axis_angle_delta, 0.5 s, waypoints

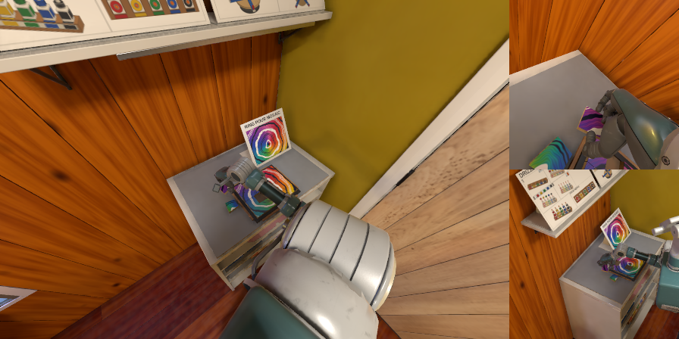R 473 -339 921, 2 1 -100, 99 -12 2, 25, tips 16 19 107, 17 74 108, 6 43 68, -10 40 60, -21 40 55. Base. Head -53 49. Camera 100 -66 1557, 39 -52 -76, -80 -60 0

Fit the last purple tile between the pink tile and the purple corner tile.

position: -5.0 -8.7 -0.7; rotation: 0.44 -0.08 -0.90 8.0; gripper: 1.0; thumb: 0.0 0.5 -0.1; index: 0.1 -0.5 -0.1; middle: 0.0 0.1 -0.4; ring: 0.0 0.1 -0.4; little: 0.0 0.2 -0.3
base: 0.0 0.0 0.0
head: 0.1 -0.1
